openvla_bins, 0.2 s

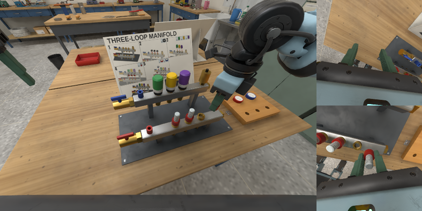R 189 -4 345, 0 66 75, 72 -52 46, 25. L -329 -46 232, 0 66 75, 82 -42 38, 56. Base. Head 0 49. Camera 407, 0 -66 -75

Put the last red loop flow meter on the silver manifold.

109 133 124 128 116 116 0 128 128 128 128 128 128 129 128 128 128 128 128
